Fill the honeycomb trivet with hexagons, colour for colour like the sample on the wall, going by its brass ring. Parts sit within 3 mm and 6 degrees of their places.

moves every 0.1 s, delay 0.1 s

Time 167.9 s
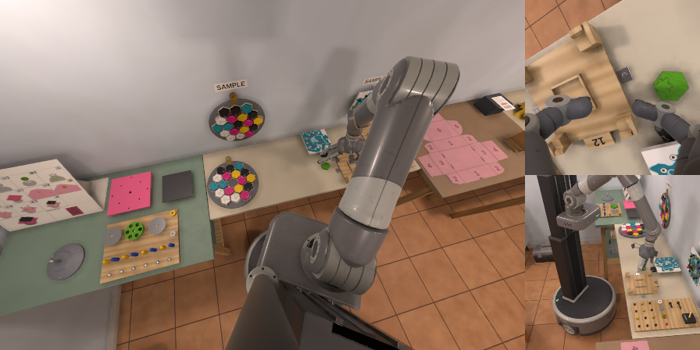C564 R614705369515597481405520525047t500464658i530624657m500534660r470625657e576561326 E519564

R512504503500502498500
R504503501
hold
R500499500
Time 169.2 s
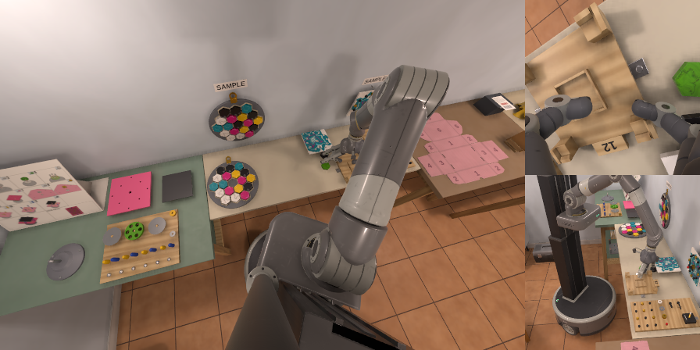C564 R616709370515597481406520527047t500464658i530624657m500534660r470625656e578565328 E519564

R491501494r500499501
R489501492
R486500490
R484500488r500498502
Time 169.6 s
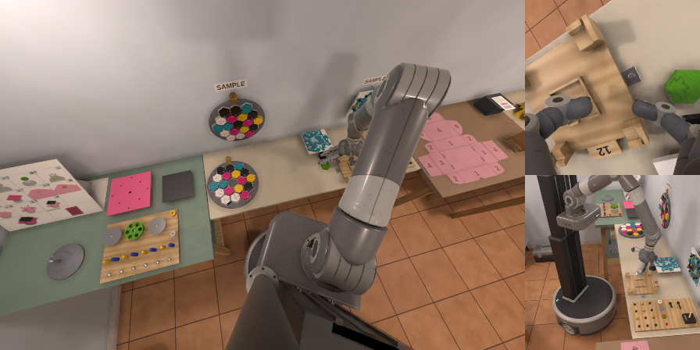C564 R612709367515597481406520527047t500464658i530624657m500534660r470626656e575562327 E519564

R484501487
R484501487r500498502
R483500487
R483500488
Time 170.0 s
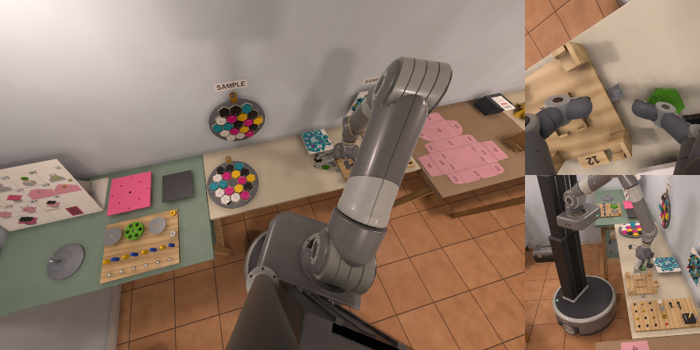C564 R605709362515597482406520527047t500464658i530624657m500534660r470626656e572559326 E519564

R483500488r500497502
R484501488
R488501491r500498502
R493501495r500497503
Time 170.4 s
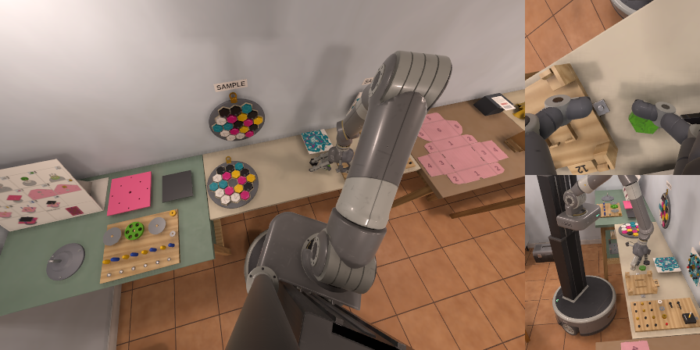C564 R598709357515597482406520527047t500464658i530624657m500534660r470624657e568556325 E519564

R497501498r500497503
Rr500498502
hold
hold
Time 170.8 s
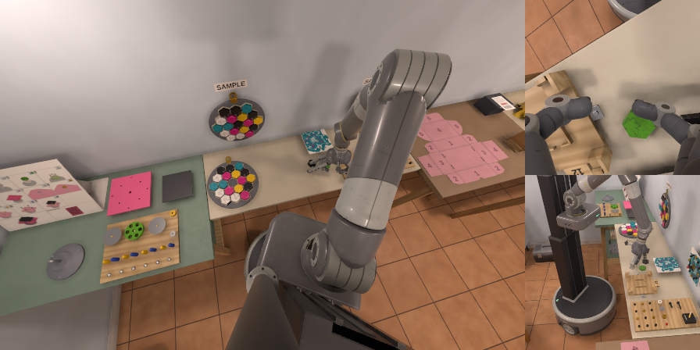C564 R596709356515597481406519527047t500464658i530624657m500534660r470625657e568556325 E519564

hold
R500497500r500497503
R500493500
R497489502501501500500r500499500
R493487505503503501500r500502498
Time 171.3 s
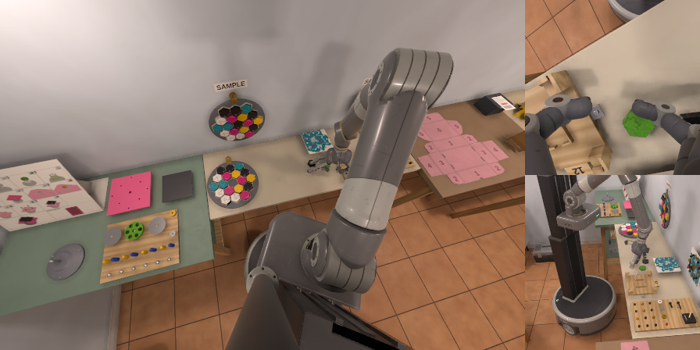C564 R596707356515597481406520527047t500464658i530624657m500534660r470622659e567554323 E519564

R486489511504505503500
R478493517505506504500
R471498521505505504500
R467503523505505504500
